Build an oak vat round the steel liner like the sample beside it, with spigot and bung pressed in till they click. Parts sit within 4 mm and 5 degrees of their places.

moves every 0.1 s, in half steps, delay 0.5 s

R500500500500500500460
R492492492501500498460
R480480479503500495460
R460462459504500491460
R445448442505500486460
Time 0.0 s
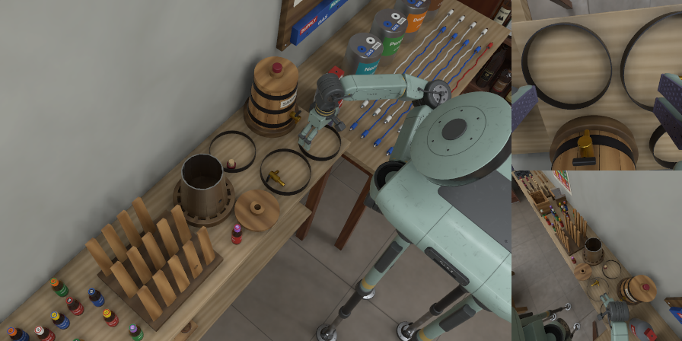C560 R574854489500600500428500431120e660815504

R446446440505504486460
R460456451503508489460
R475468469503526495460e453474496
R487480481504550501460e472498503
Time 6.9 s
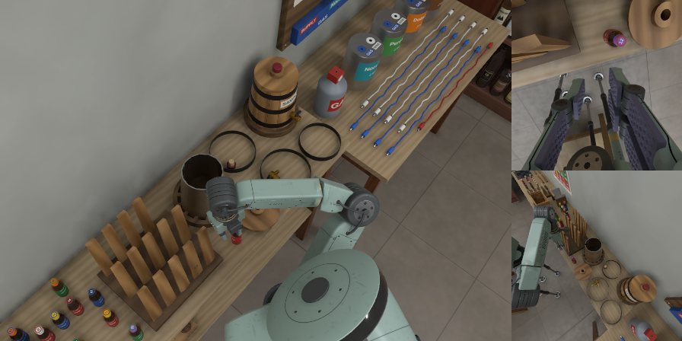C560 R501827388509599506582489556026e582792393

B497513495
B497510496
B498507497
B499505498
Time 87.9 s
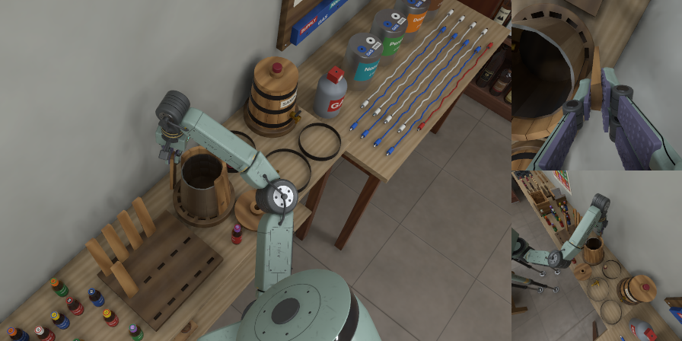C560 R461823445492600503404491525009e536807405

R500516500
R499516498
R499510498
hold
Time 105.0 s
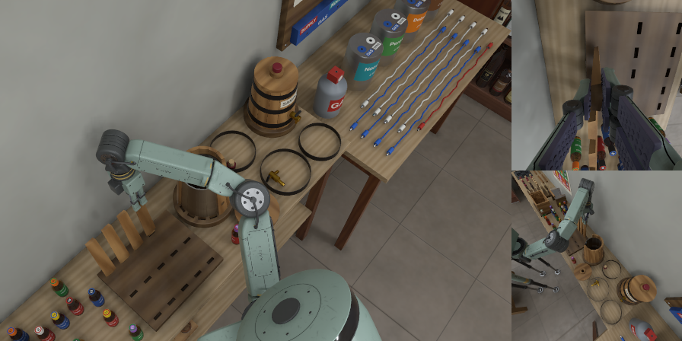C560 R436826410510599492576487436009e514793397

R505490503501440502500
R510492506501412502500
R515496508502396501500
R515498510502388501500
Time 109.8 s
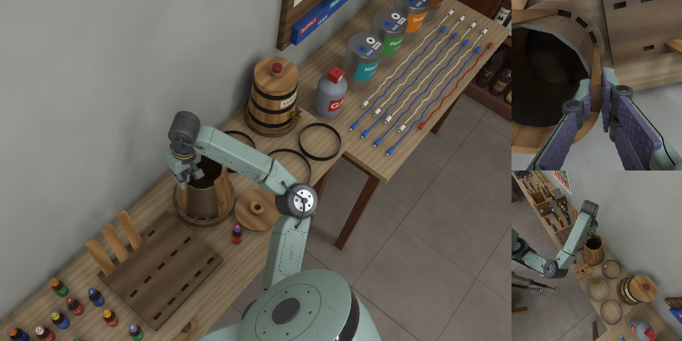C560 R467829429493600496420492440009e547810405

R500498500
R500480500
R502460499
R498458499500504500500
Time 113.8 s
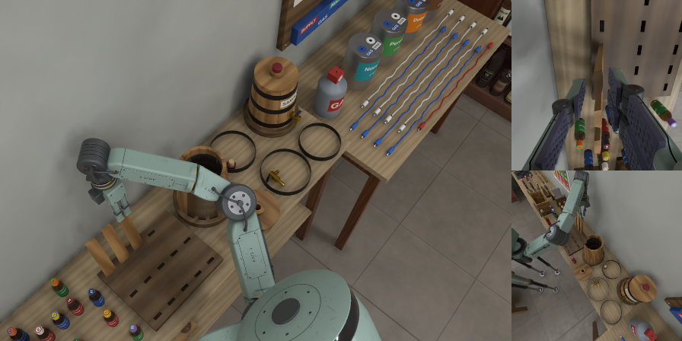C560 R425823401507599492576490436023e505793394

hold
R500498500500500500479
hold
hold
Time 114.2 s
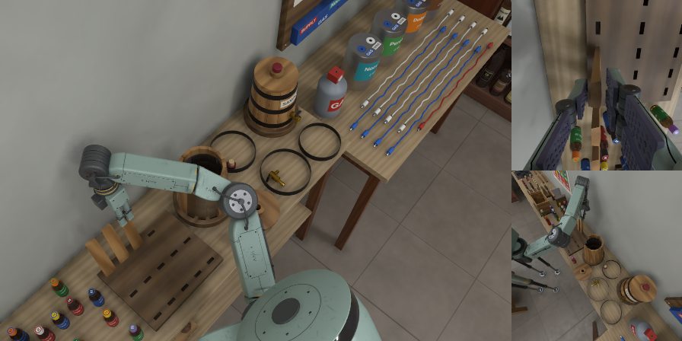C560 R427830400511599491575486436020e506795396

hold
hold
hold
hold
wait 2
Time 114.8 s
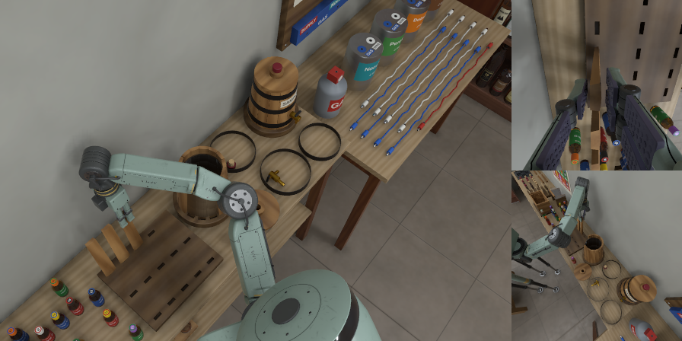C560 R427831400511599491575486436021e506796397

hold
R500498500
R502490499
R501482498
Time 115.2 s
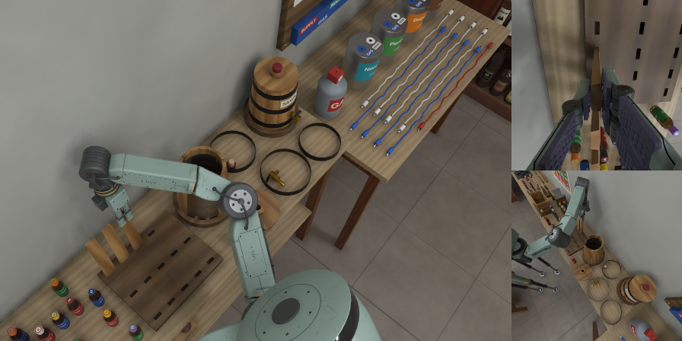C560 R427831400511599491575486436010e506796397

R501476498501500502500
R501478498
R502486499
hold
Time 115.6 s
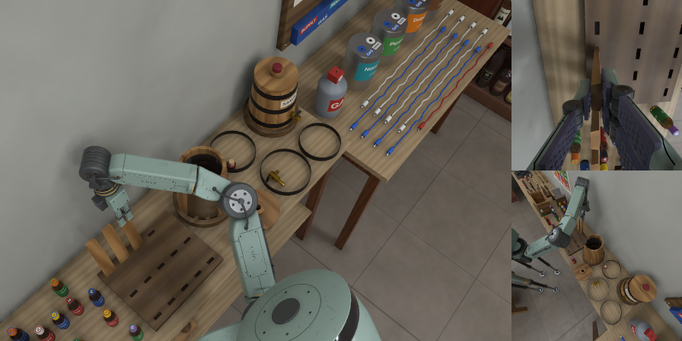C560 R427831400511599491575485436009e506795397

hold
hold
R502496499502486499500
R504492501502468499500
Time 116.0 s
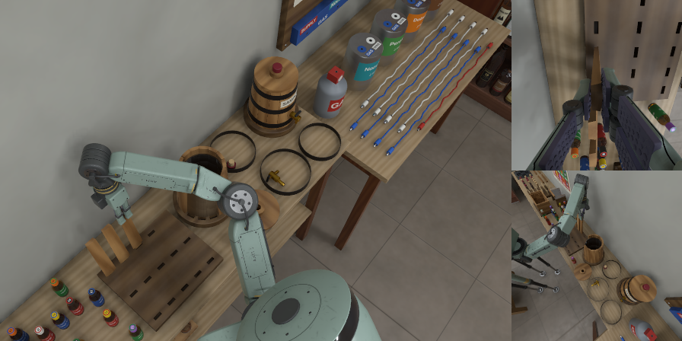C560 R427827399510599491576486436009e506794396

R509490504501438502500
R513492509501412502500
R520494511501394502500
R522496511501386502500e522510513
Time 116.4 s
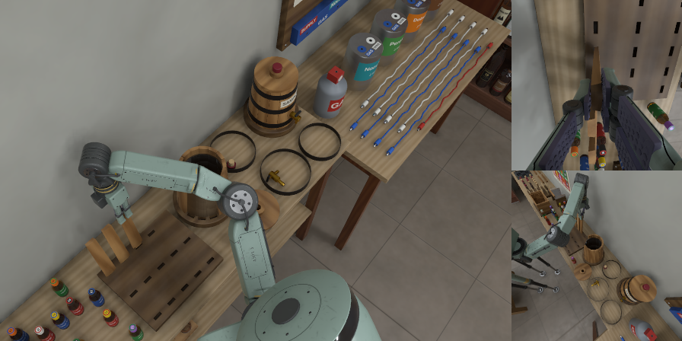C560 R427826399510599491576486436009e506794395

R524498512501386504500e533508514
R524498512501384504500
R526500512502386501500
R524500512502386499500
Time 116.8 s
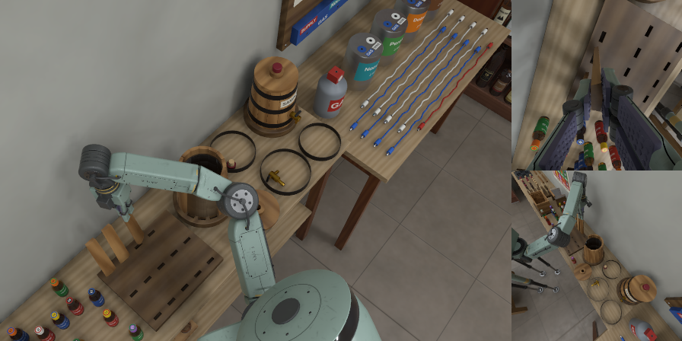C560 R430824401512599499599488490009e507796397

R523498510502384499500
R523498510500384500500
R526498512500384500500e545516513
R524500512502386499500e548510508
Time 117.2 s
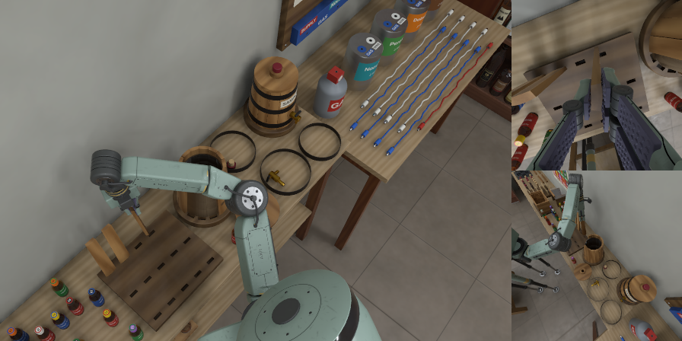C560 R435824403506599508575490566009e514799400

R525498510502384499500e550500501
R525498510501386498500e542506503
R526498512501386498500e538506502
R526500512501382498500e535506501
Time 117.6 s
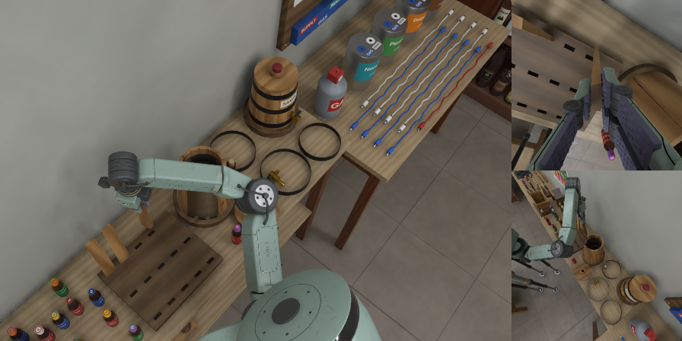C560 R439824405499599511513489599009e519804404

R528500511501382498500e532510502
R528498511501386498500e527504499
R530498513501386498500e521506501
R533500516503384497500e520504499
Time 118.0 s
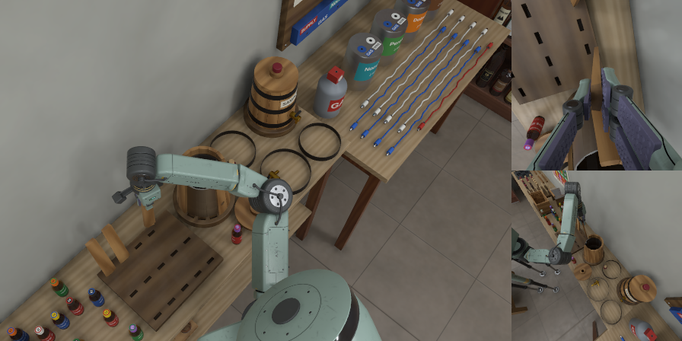C560 R445823407491599508437488577009e529805405

R538500517503384497500e526498495
R545500519501388498500e529492492
R553500521501398498500e531498494
R556500524501416498500e532504495
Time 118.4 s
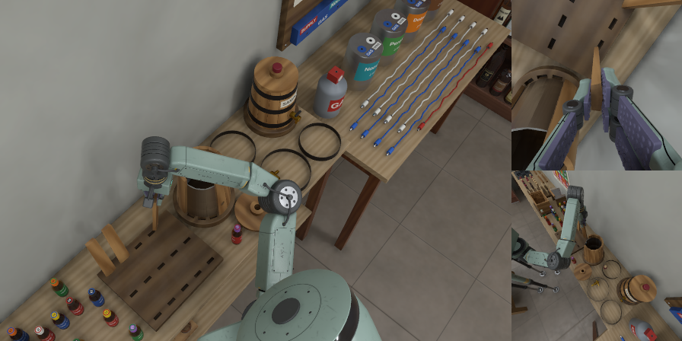C560 R450823410489599500401489505009e535806405

R552500523501448498500e533502493
R545500521499476498500e535496491
R528500513499492498500e523496492
hold
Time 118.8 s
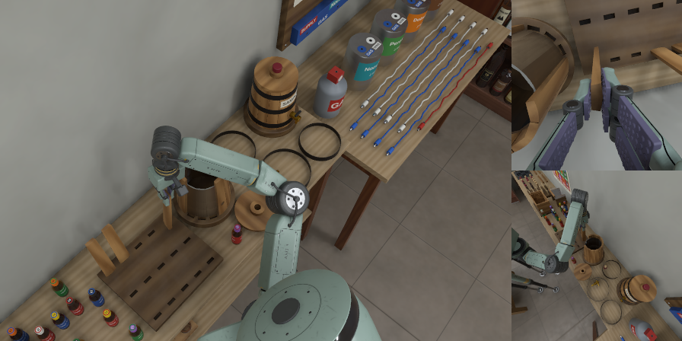C560 R460823414493600493434491426009e542806404

R500500500
hold
R501500502
R506500513501500502500
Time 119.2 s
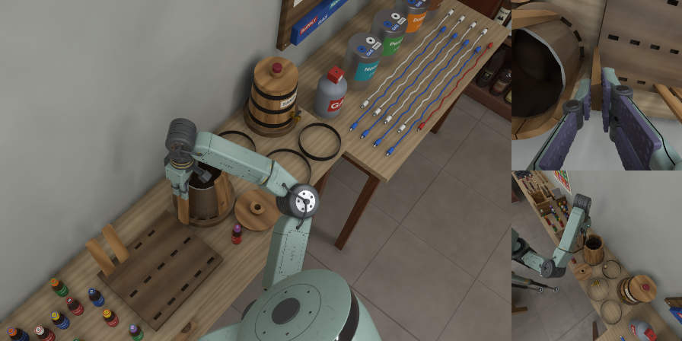C560 R470823418496600492454491412009e548806403

R511500524
R516500529e510500497
R514502527502500499500e509498495
R509508516e508500498
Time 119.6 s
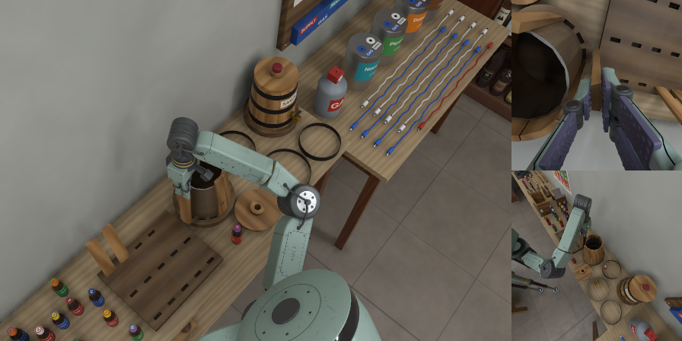C560 R470823418496600492454491412009e548806403

R504512507
R501516502
R500516500
R500518500
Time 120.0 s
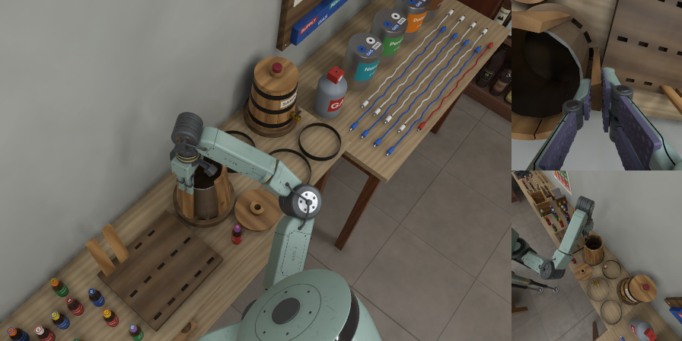C560 R472823424496600493454491412009e550806402

R502516499
R502510499
hold
hold
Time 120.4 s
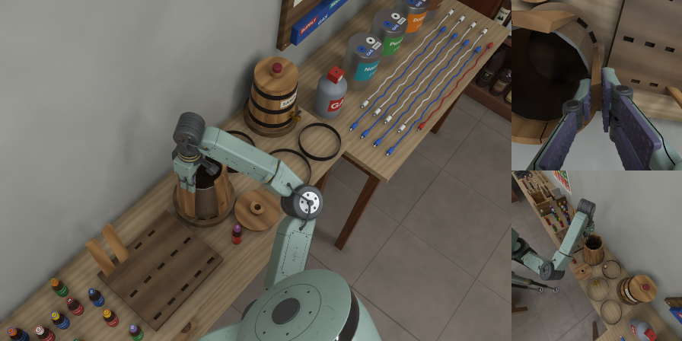C560 R473826424496600493454492412009e551808403

R498500501500500500517
hold
hold
hold
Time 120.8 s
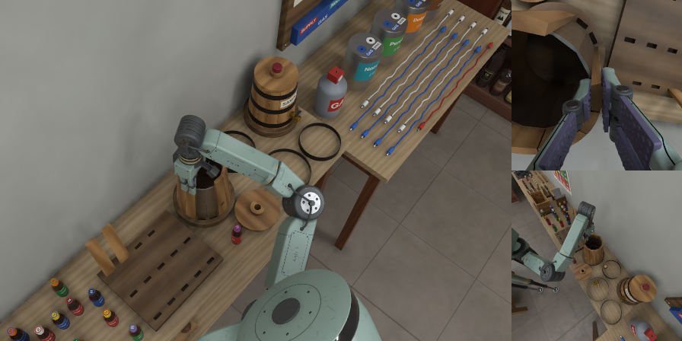C560 R473829424496600493454492412009e552809403

hold
hold
R502490499
R502470501
R498458501
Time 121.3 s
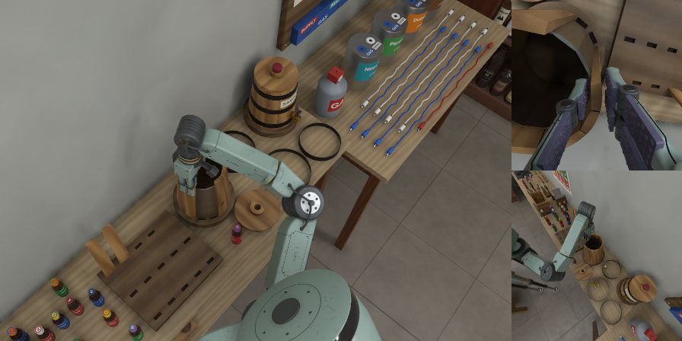C560 R473829424496600493454492412027e551809403

R491460496500504500500e485470490
R486474493500522500500e494468485
R481484491501548502500
R475492486501576502500
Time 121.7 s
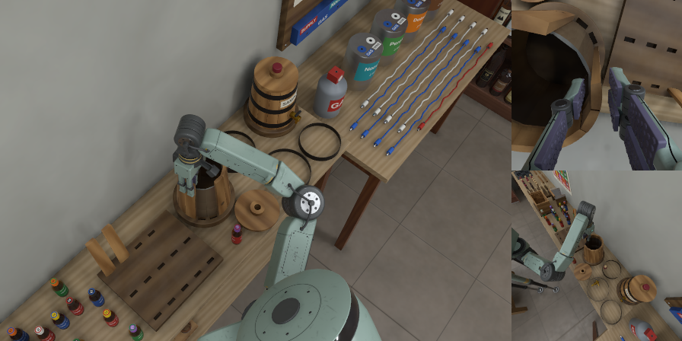C560 R473827424496600493454492412027e551809403

R468498482498600501500
R465500478498612501500
R465500478501614502500e496466478
R468500480501616502500e490484492
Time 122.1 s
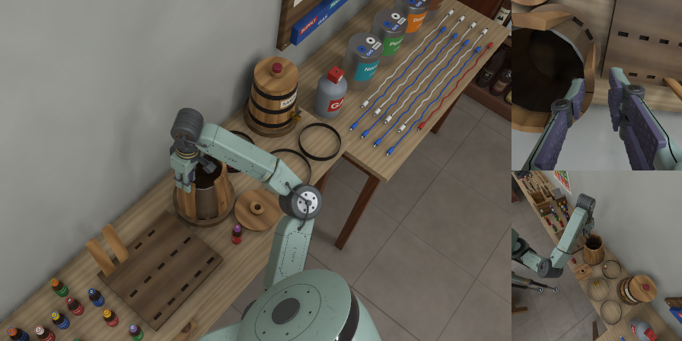C560 R471820424495600493445492417027e549803401

R468502482499612502500e480506510
R468502482499614502500e473510514
R468502482499616502500e468506511
R468500480499620502500e463500508
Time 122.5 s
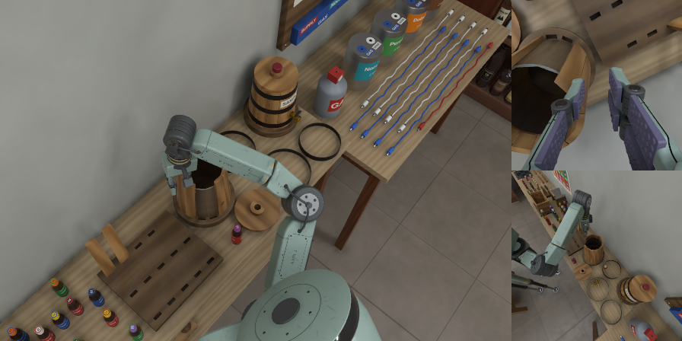C560 R464820420491600499404491473026e549796397

R468502480498620501500e458496505
R468502482500620500500e452496507
R468502482500620500500e452498505
R470504479500620500500e452494500
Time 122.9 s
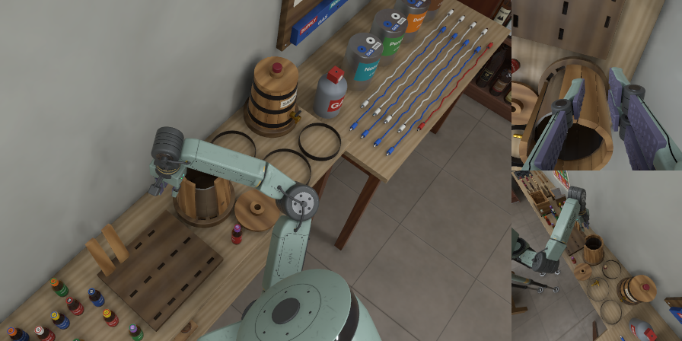C560 R458820416492600506414490551026e545794397

R467504478498622501500e454484490
R467502478498620501500e454486490
R465500478501618502500e453496496
R463502477500620500500e450502499
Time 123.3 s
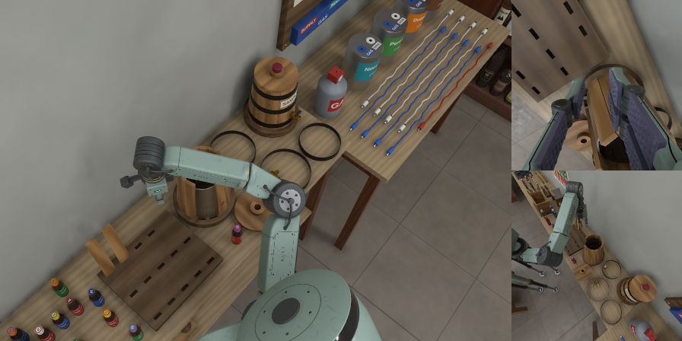C560 R451820412498600510480490598026e536794398

R463504477498618501500e452502499
R458504474498620501500e453502496
R450502470498620501500e451502495
R440502460498616499500e444504490
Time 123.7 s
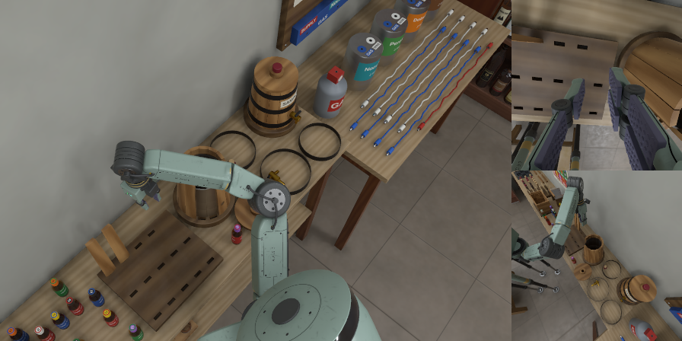C560 R443821407507600506569491572027e524791397

R422504451498612499500e430504486
R418506450499592498500e429504482
R428504457500556500500e437502482
R452502469500524500500
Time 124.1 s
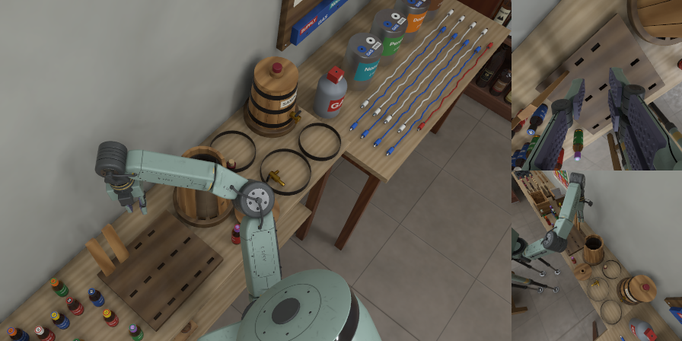C560 R436821402509600499599491506027e516792396

R480500487
hold
hold
R504518499499498498494
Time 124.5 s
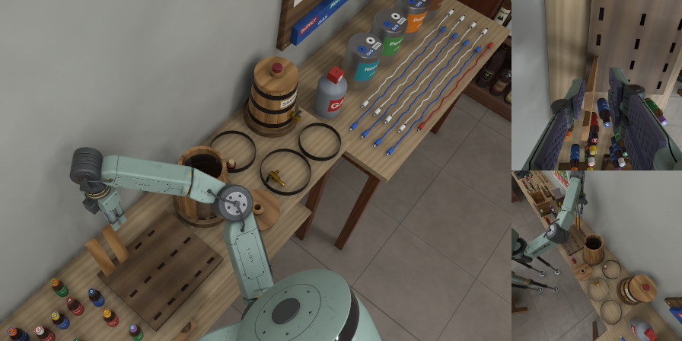C560 R419822392507599492577489438027e499793393

R505534497499498496500
R505542497498500494500
R505538497498500494500
R503524497
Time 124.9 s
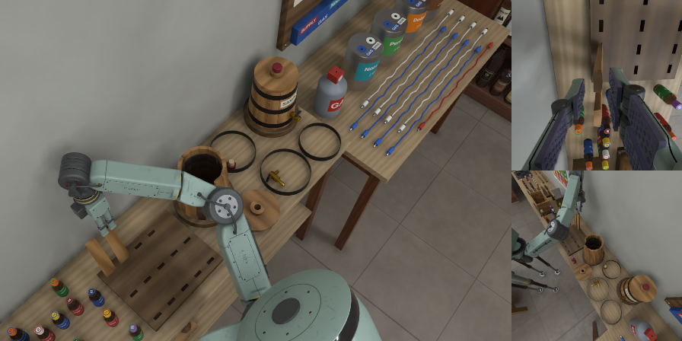C560 R416822390507599492576489435027e497793391

hold
hold
R500500500500500500479
R500500500
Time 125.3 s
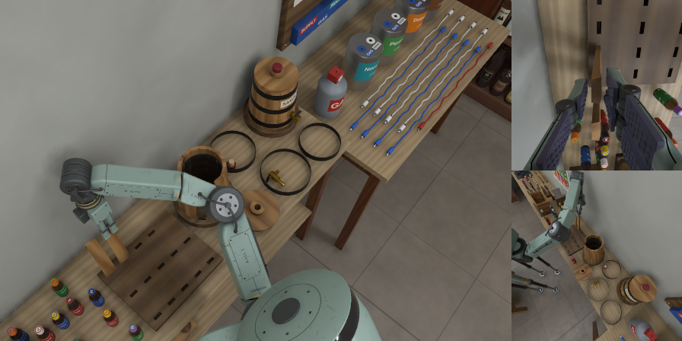C560 R417830389511599491576486436021e497795394

hold
hold
hold
hold
hold
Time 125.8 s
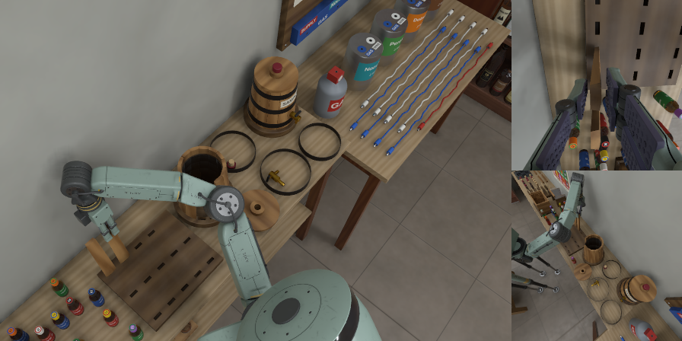C560 R418831389511599491576486436020e497796394

hold
R500498500
R502490499
R502480499501500502500
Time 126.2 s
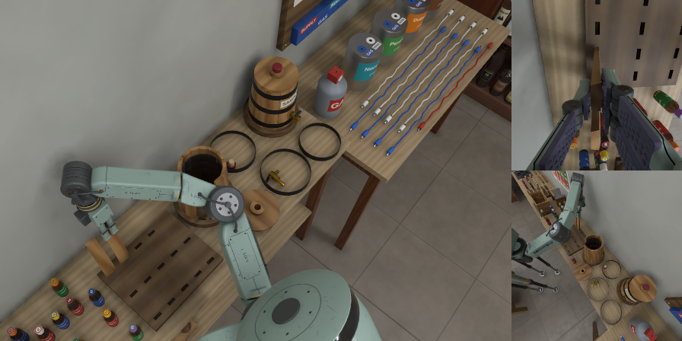C560 R418831389511599491576486436010e497796394

R503476497
R503478497
R502486499
hold
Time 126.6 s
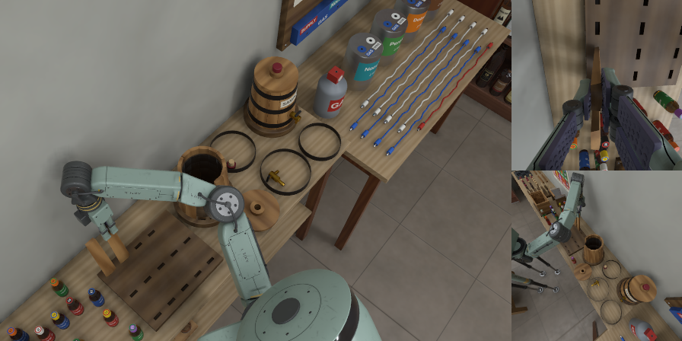C560 R418831389511599491576486436009e497796394

R500500500
hold
R502498499500502500500
R512492505501510502500
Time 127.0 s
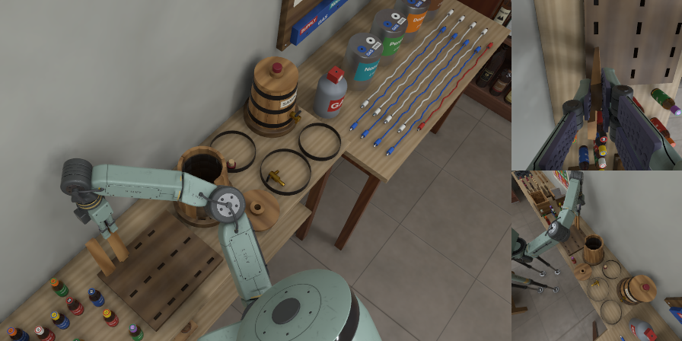C560 R418827389510599491576487436009e498794393

R528486513502522501500
R557488526502536501500e562494516
R582492536501548502500e592500525
R601496545501556502500e612500524
R608496547502558499500e618498514
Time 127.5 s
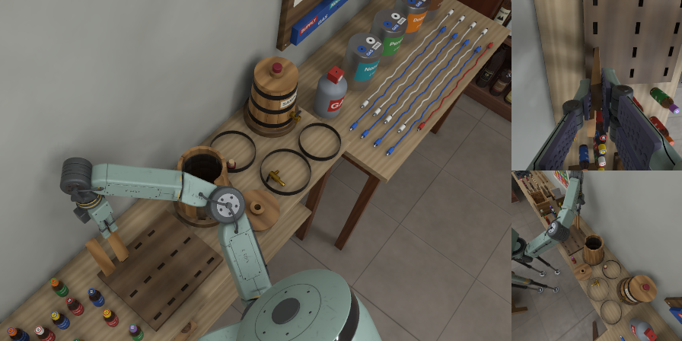C560 R418826389510599491575486435009e498794393

R608498547502556499500e615498502
R608500547502554499500e614498494
R611500549502546499500e610498485
R608498547502538499500e601500481
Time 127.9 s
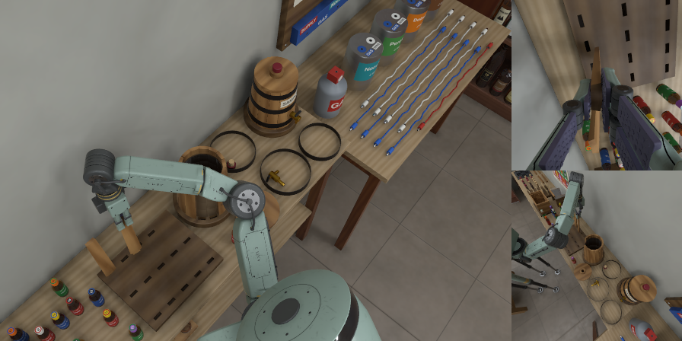C560 R434824396505599490550489414009e517792397

R606500546499530498500
R599500544499522498500
R578500535499512498500
R554498523
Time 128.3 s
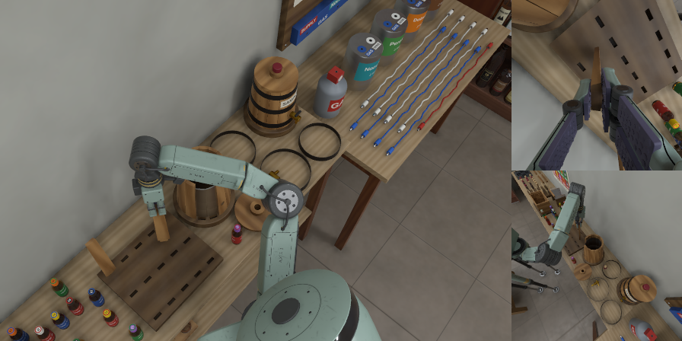C560 R454823404501600491518491402009e535792397

R525500510
R507500504502500499500
hold
hold
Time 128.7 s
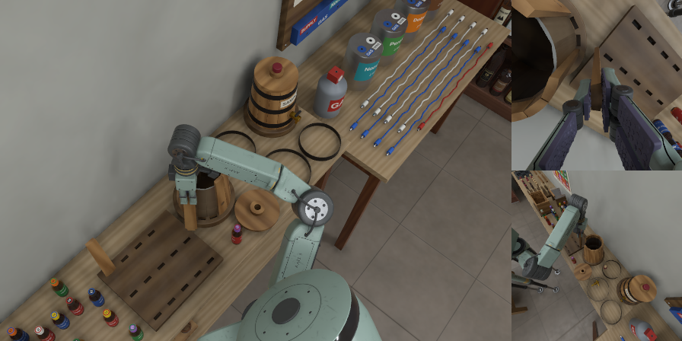C560 R475823414499600491498491400009e554792393

R499500513
R499502527
R501502533
R500502531
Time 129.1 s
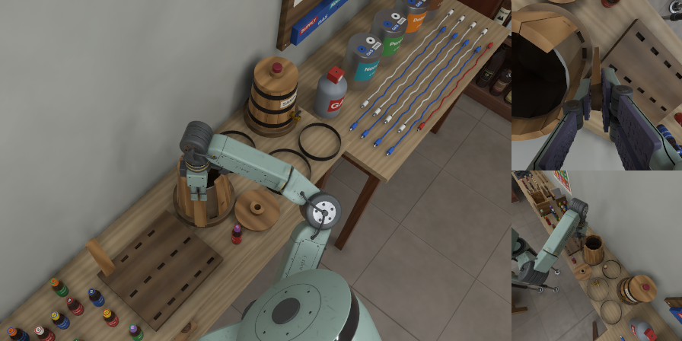C560 R480823416499600492497492400009e560793391

R501506520
R500512508
R500516500
R499516498e503512505
